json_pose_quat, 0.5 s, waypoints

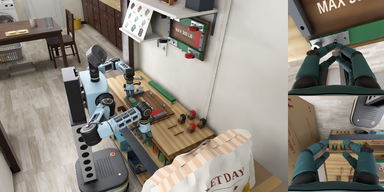R 232 -451 162, 1 0 -100, -16 99 0, 33, tips 19 -25 131, 19 25 131, -19 25 131, -19 -25 131. L 326 98 89, 0 0 -100, -12 -99 0, 0, tips 19 6 131, 19 -9 131, -19 -6 130, -19 6 130. Base. Camera -127 -1345 1129, 31 77 -57, 93 -37 1
{"right": {"position": [0.232, -0.451, 0.162], "rotation": [0.003, -0.079, 0.997, 0.000], "gripper": 0.033, "thumb": [0.019, -0.025, 0.131], "index": [0.019, 0.025, 0.131], "middle": [-0.019, 0.025, 0.131], "ring": [-0.019, -0.025, 0.131]}, "left": {"position": [0.326, 0.098, 0.089], "rotation": [0.002, 0.998, -0.060, 0.001], "gripper": 0.000, "thumb": [0.019, 0.006, 0.131], "index": [0.019, -0.009, 0.131], "middle": [-0.019, -0.006, 0.130], "ring": [-0.019, 0.006, 0.130]}, "base": [0.000, 0.000, 0.000]}

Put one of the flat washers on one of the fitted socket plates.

{"left": {"position": [0.328, 0.096, 0.083], "thumb": [0.019, 0.000, 0.129], "index": [0.019, -0.001, 0.128], "middle": [-0.019, -0.001, 0.127], "ring": [-0.019, 0.000, 0.127]}}
